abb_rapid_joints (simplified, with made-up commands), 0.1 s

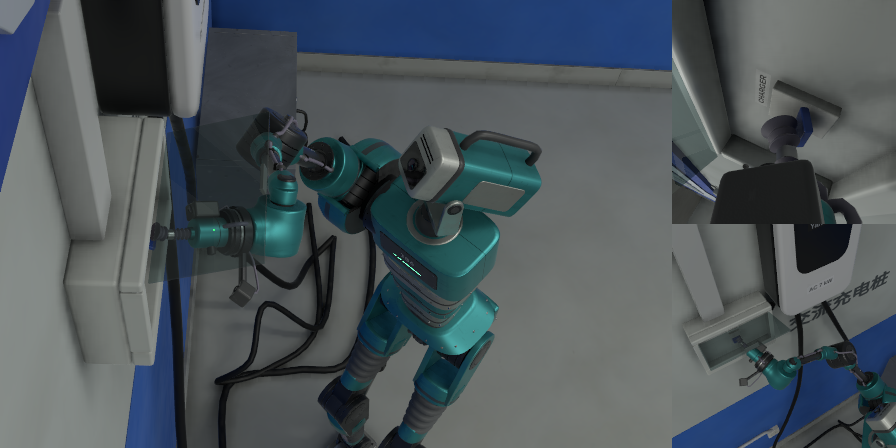R joints 151 12 -92 57 -154 70 -56, 557 -101 1581, 86 -37 35, 8 -57 -81, 40. Torso joints 474. Camera 967 507 2553, -49 -38 -79, -69 72 8
MoveAbsJ [151.4,12.3,-91.9,57.3,-153.6,70.2,-56.0], v10, fine, tool0;
g_MoveTo 40.0;
Set_torso [474.3];

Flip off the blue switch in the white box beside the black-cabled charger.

MoveAbsJ [152.7,11.9,-91.6,58.9,-152.1,73.2,-56.7], v80, fine, tool0;
